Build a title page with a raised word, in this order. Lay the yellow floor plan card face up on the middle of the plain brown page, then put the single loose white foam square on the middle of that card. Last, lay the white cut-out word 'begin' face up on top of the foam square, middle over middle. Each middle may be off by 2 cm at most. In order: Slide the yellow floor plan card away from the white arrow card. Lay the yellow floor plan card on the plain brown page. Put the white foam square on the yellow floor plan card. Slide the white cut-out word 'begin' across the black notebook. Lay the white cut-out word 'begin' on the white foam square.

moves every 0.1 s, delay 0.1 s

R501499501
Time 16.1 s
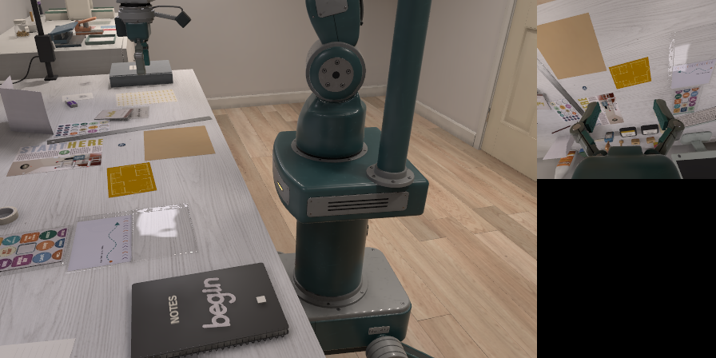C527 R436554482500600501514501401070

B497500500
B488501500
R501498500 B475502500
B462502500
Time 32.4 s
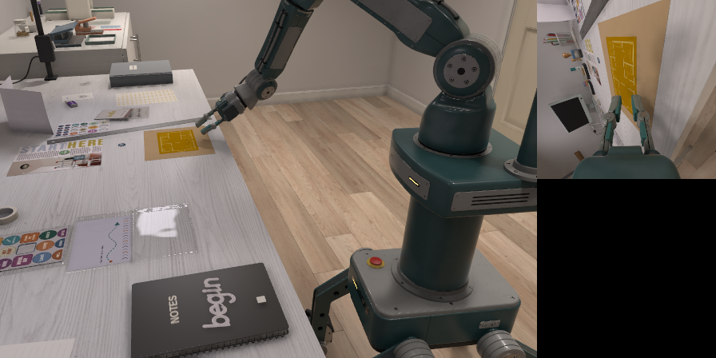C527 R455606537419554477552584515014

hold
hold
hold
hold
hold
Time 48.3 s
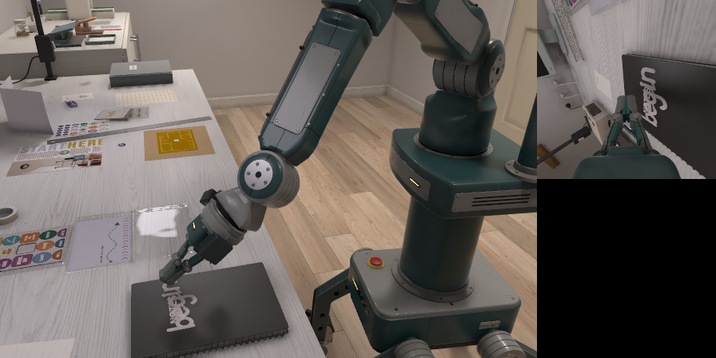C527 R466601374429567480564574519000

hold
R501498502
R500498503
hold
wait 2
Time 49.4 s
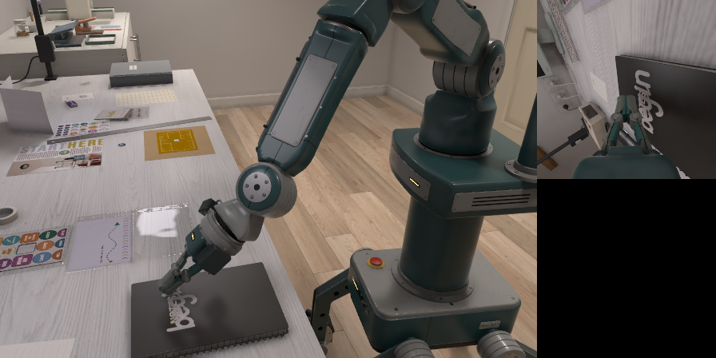C527 R466606373429567480565574519000

R501506501
R501502501
R501501501
hold
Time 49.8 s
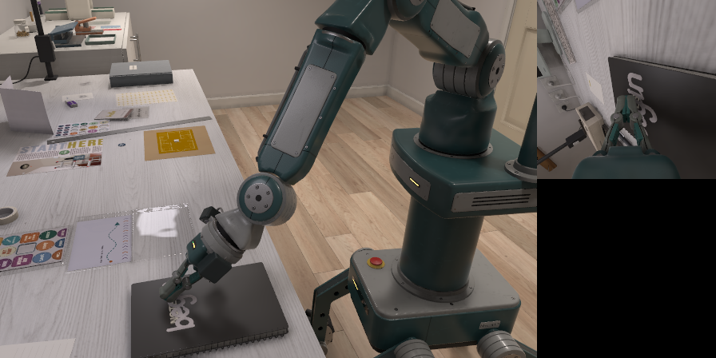C527 R466609373429567479564574518000

hold
R502501501
R506501502
R509501503
R510502504
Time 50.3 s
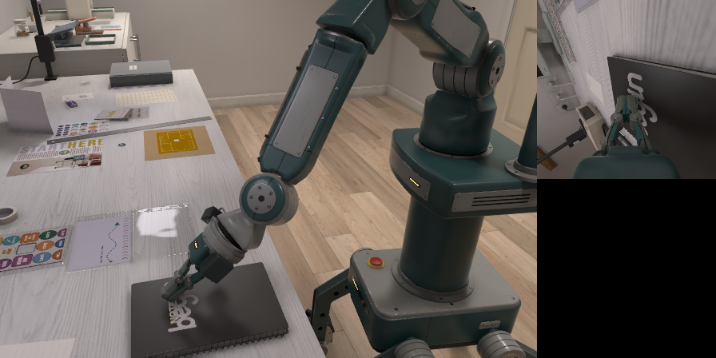C527 R467609373428567479564575518000

R510502504
R510501504
R510502504
R510502504
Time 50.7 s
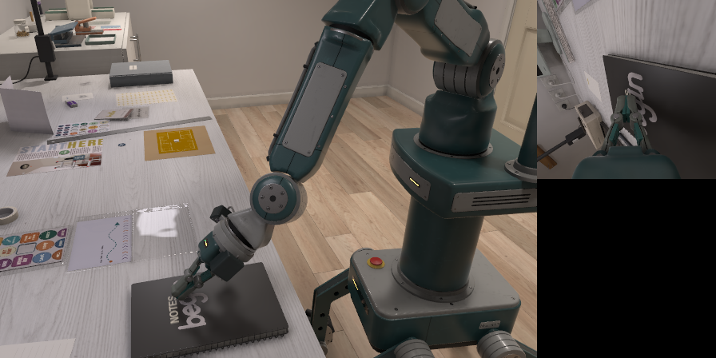C527 R470609374428567479564574518000

R510502505
R510502505
R510502504
R510502504
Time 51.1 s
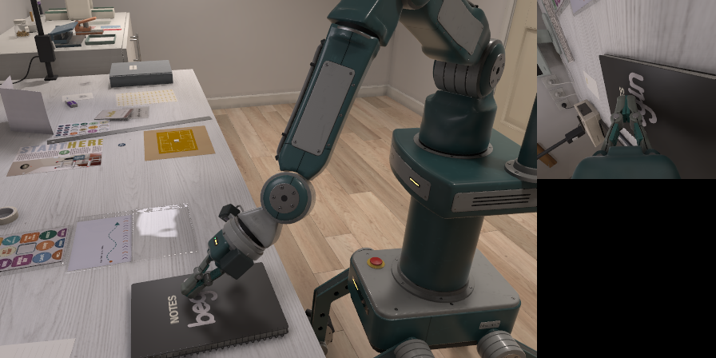C527 R474609376428567479564574518000

R510502504
R510502504
R511502504
R511501505
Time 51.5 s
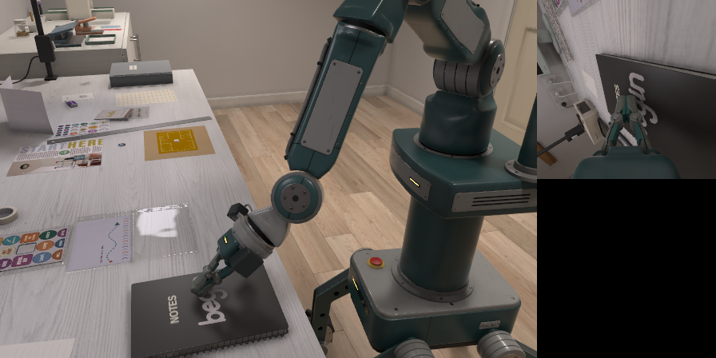C527 R477609376428566479564575518000

R510501505
R510502504
R509502504
R510502504
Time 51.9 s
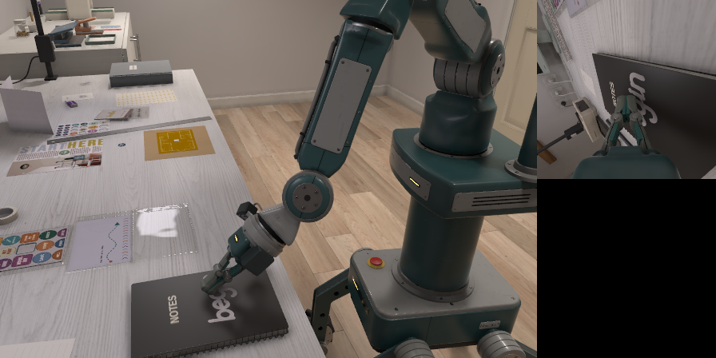C527 R480609377428567479564575518000

R511502505
R510502504
R510502504
R510502504
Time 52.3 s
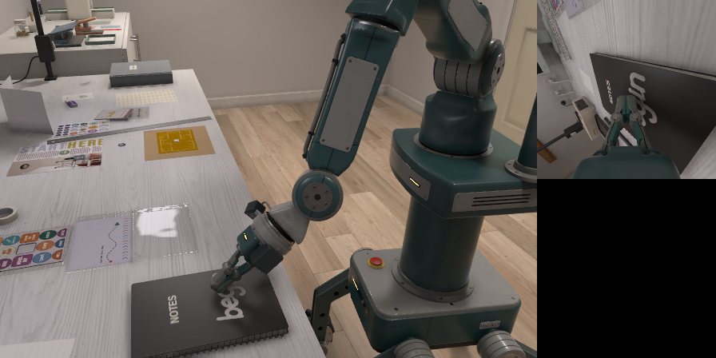C527 R484609379428567479564575518000

R510501505
R510502505
R510502504
R510502504
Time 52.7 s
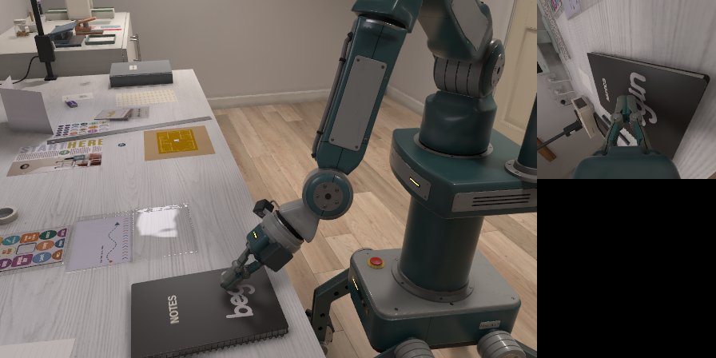C527 R488609380428567479564575518000

R510501504
R510501505
R510502504
R510502504
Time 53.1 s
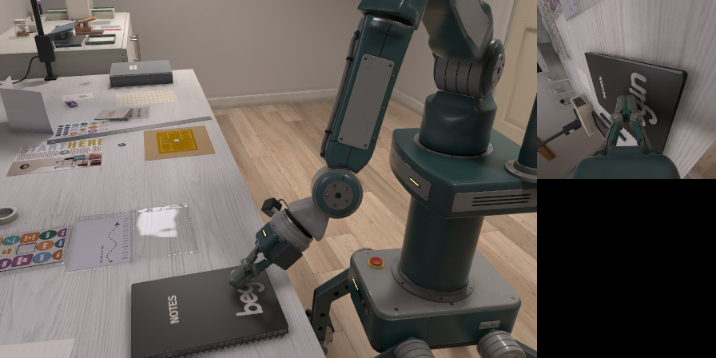C527 R491609381428567479564575518000

R511502504
R511502505
R510501505
R510501504
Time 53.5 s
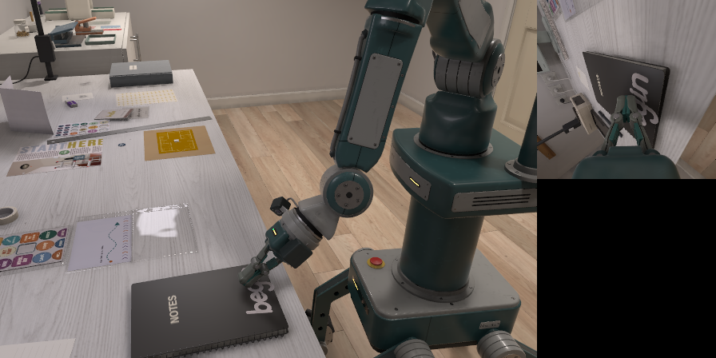C527 R494609382428567479564575518000

R508501503
hold
R502501502
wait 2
R500494501500500500500
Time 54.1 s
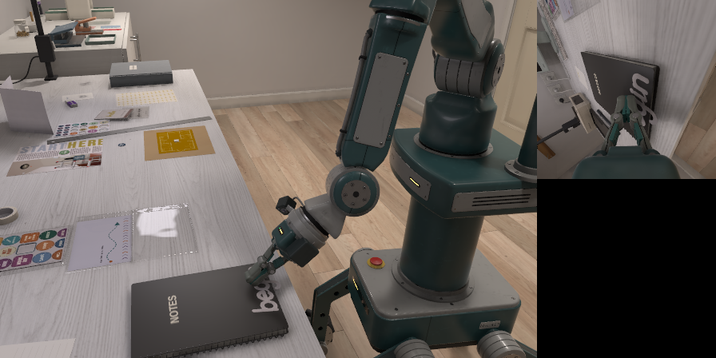C527 R496609382429567479564574518000

R502491501500500500514
R513489501
R526491502500499500500
R531494502
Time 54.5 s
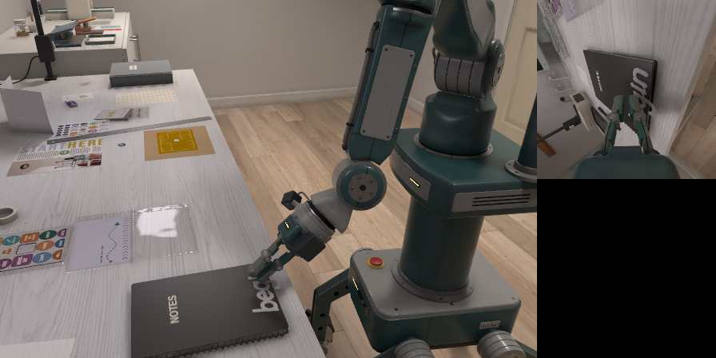C527 R500606382429567479564574518013

R528497502
R517498501
hold
hold
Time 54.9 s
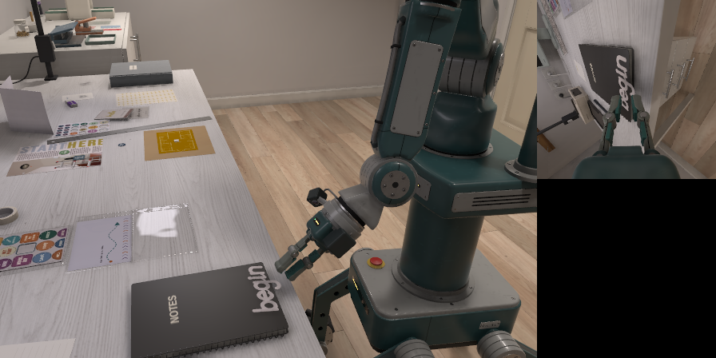C527 R510606383429567479564574519014

hold
R499506501
R498513500
R498512500
R498505500
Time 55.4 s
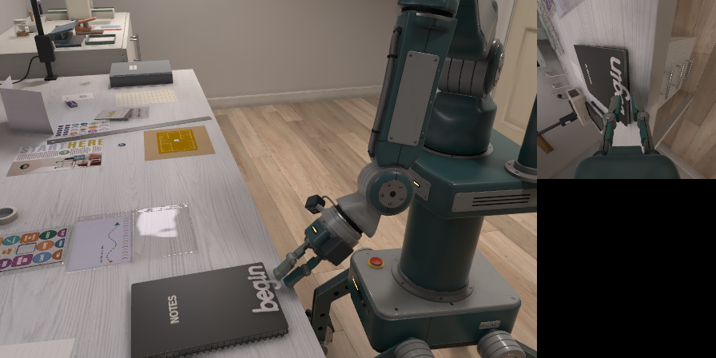C527 R509610383429567479564574519014

R495501500
R492499499
R494498499
R498497500
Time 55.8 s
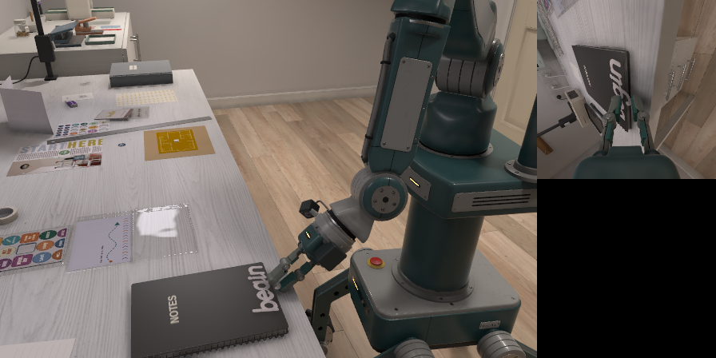C527 R506611382429567479564574519014

R500493501
R499487501
R496482500
R495481499
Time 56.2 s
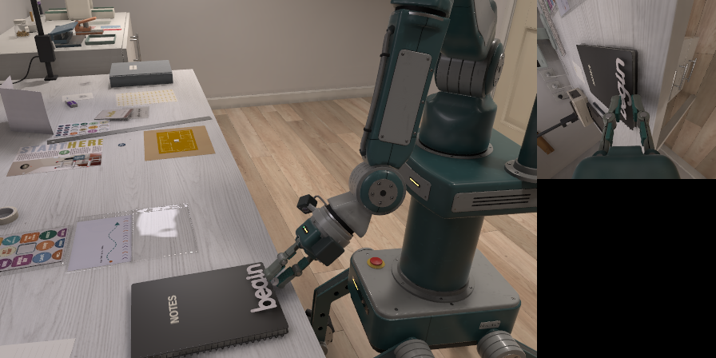C527 R505607382429567479564574519014

R497488499
R499495500
hold
R500498501500500500486
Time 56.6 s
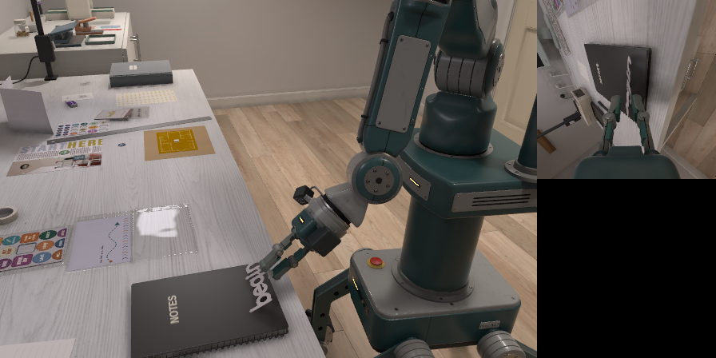C527 R504604381429567479564574519014

hold
R501498501
hold
hold
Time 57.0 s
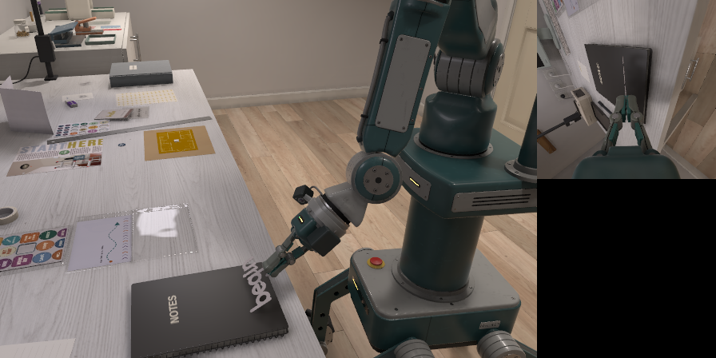C527 R504603381429567479564574519000

hold
R497487511
R492476522
R487477535
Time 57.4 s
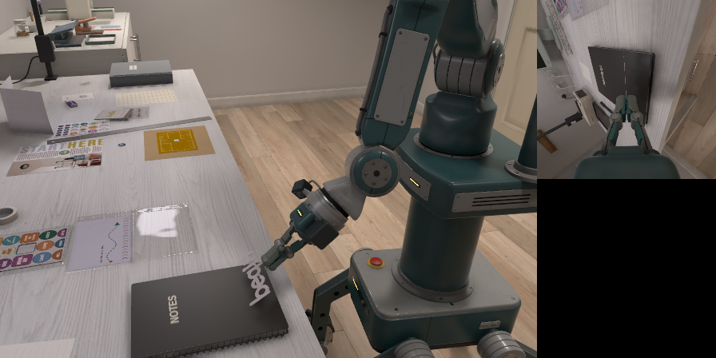C527 R503600384429567479564574519000

R484486544500501500500
R483493548
R482496549
R482497550
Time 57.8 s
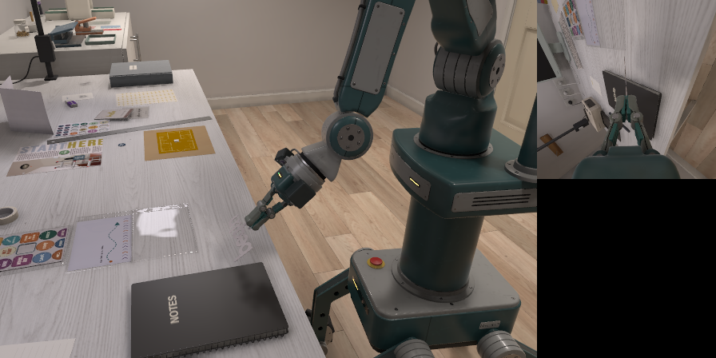C527 R495595403429567479565574519000

R482498550
R482498549
R482498549499501500500
R482498549
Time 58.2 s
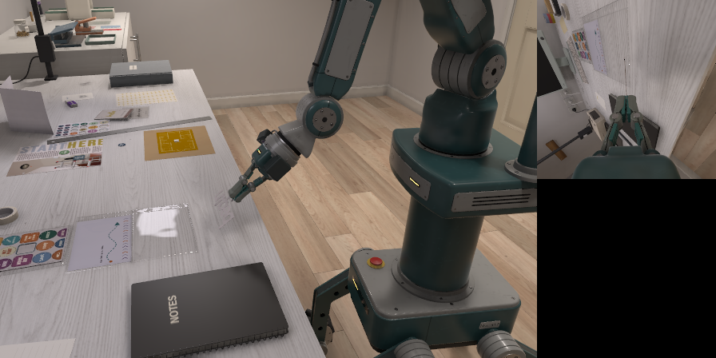C527 R485595427429567480565574518000

R482499549
R482499549
R482498549500501501500
R482498549
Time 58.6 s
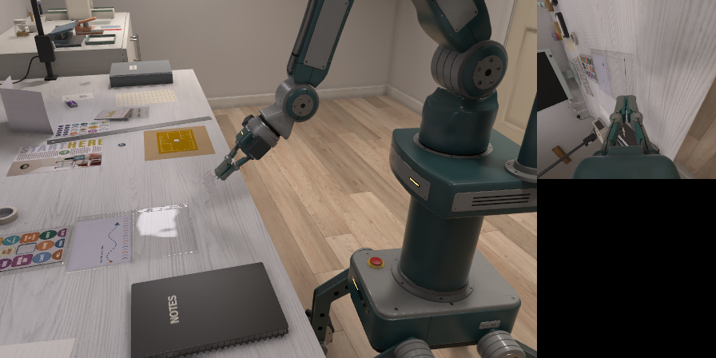C527 R478595446429567480565574518000

R482499549500501500500
R482498549
R483498548
R482498549
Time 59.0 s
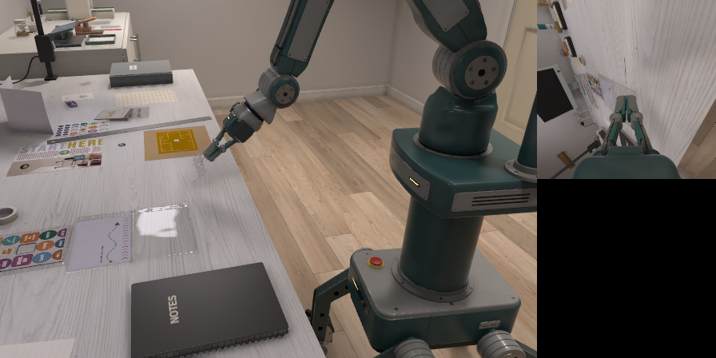C527 R469595467428567481565574517000

R482499549
R482499549
R482499548499501500500
R482498549
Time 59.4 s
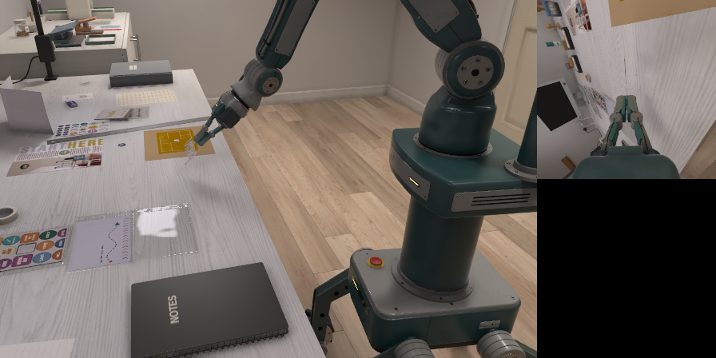C527 R459595491428567481565574517000

R482498548
R482499548
R482501548
R483505548
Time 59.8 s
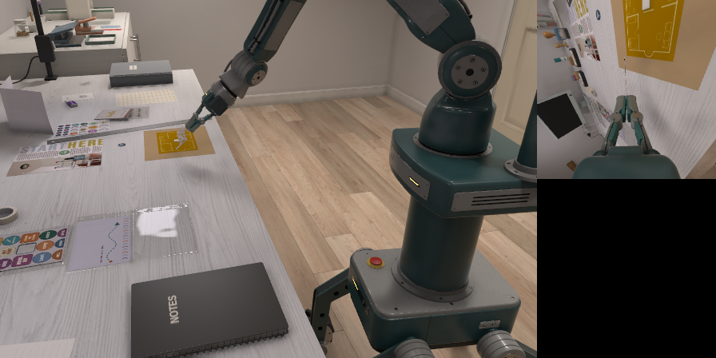C527 R451596513428567481565574516000

R483509546
R485513541
R488515534
R492513524
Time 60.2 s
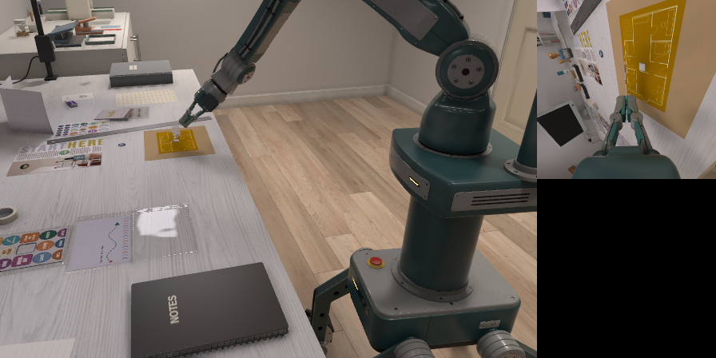C527 R443601531428567481565574516000

R495509514
R498504506
hold
hold
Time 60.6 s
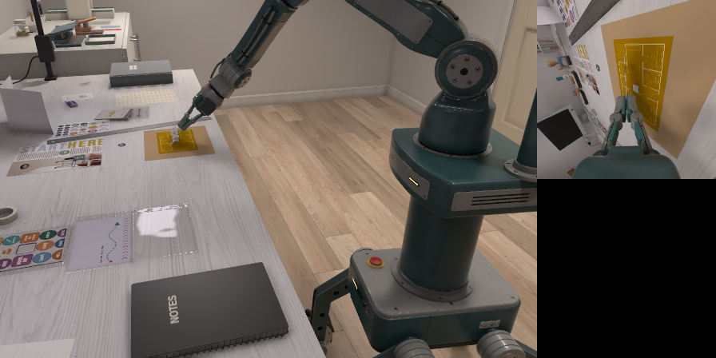C527 R442605535428567482565574516000

hold
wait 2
R501498498
R501498497
R501498498
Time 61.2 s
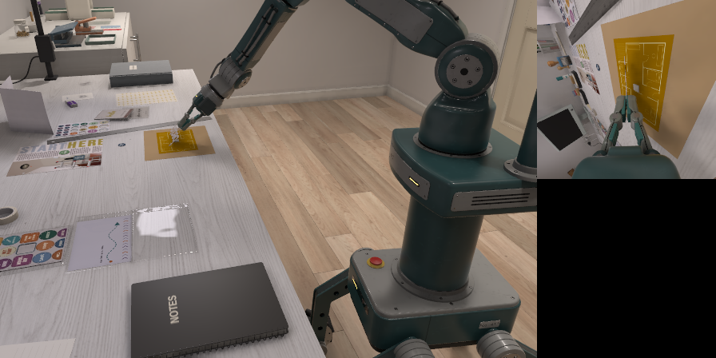C527 R442605534428567482565574516000

hold
hold
R500500499
R499502499500501500510
R500501499500501500506
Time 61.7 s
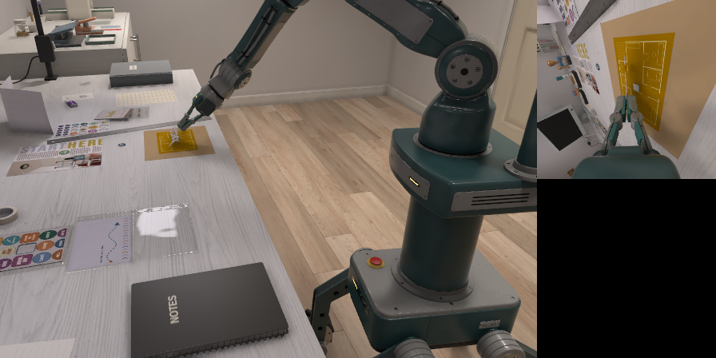C527 R442605534428567482565574516005

hold
R501498500
R501499500
R504505500
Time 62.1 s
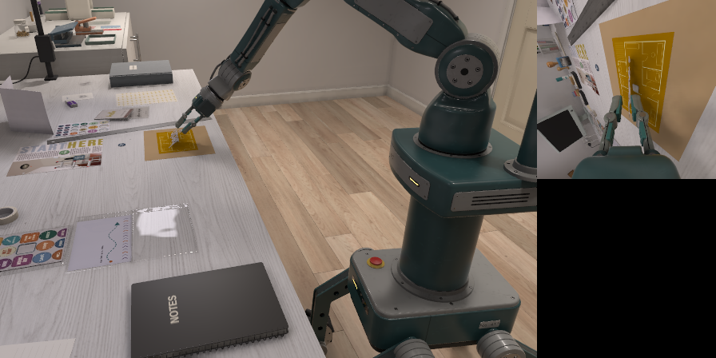C527 R442605534428567482565574516012

R507510501
R506509501
R504506500
R505503500
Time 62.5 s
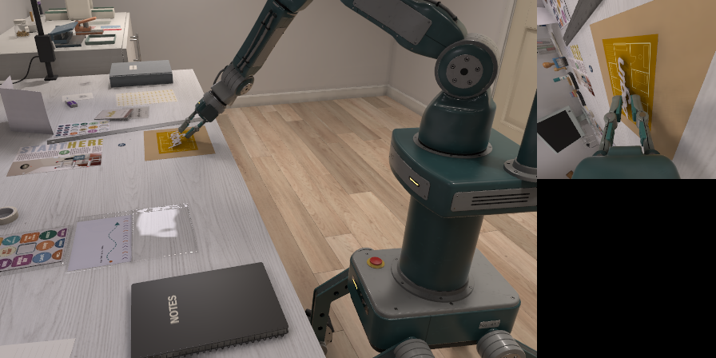C527 R443609534428567482565574516012

R508499501
R511494502
R512488503
R510479502
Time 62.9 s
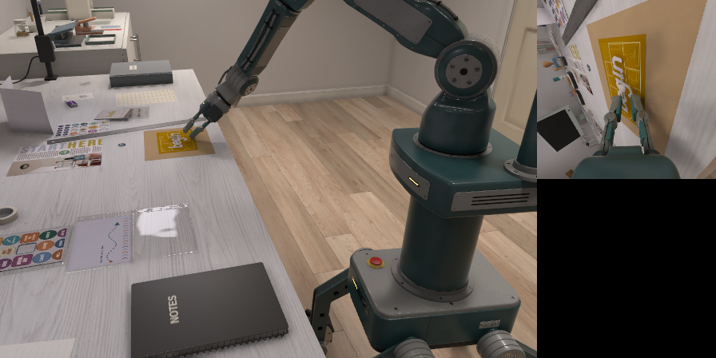C527 R447609535428567482565574516012

R507469501500500500538
R507465501
R508465501
R507473500500499500500
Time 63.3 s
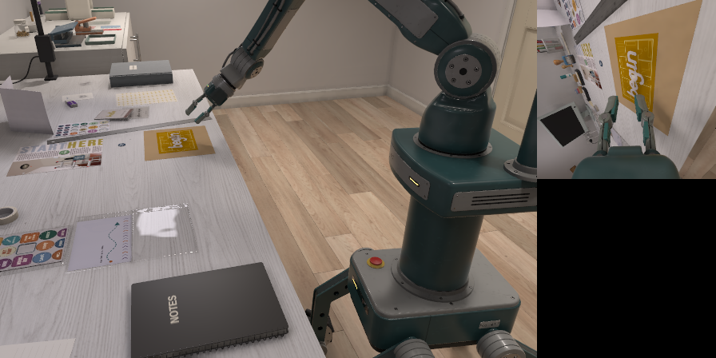C527 R450596536428567483565574516031

R505482500
R503491500
R501496500
hold
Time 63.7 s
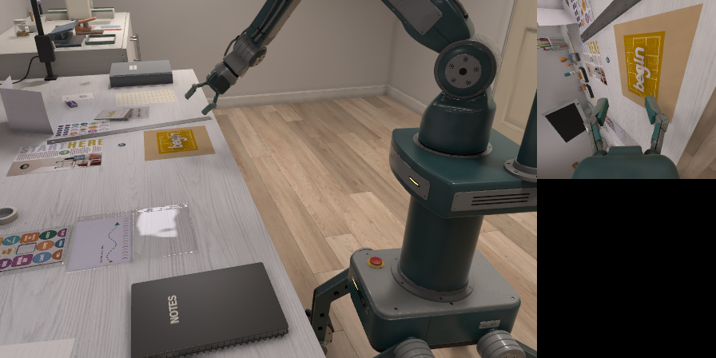C527 R452590536428567482565574516050

hold
hold
hold
hold
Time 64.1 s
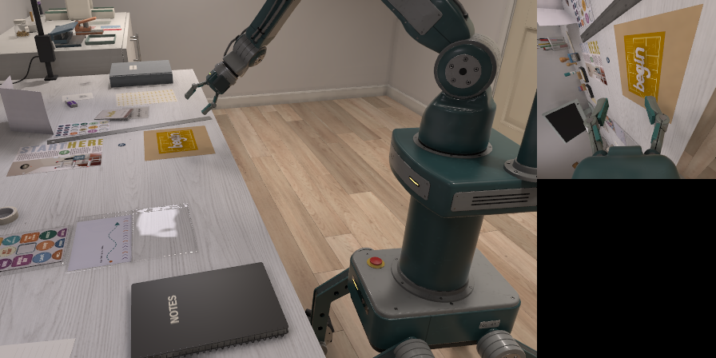C527 R452590536428567482565574516050

hold
hold
hold
hold
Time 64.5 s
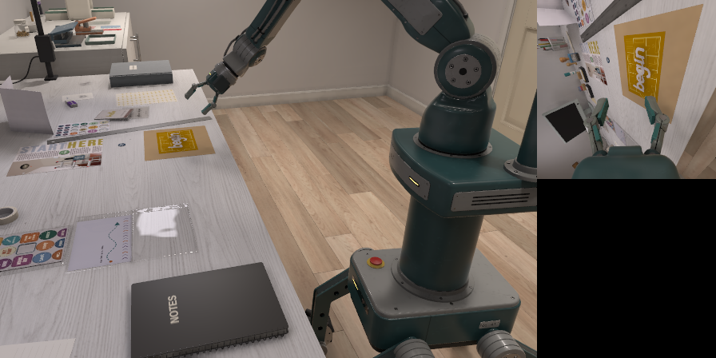C527 R452590536428567482565574516050

done
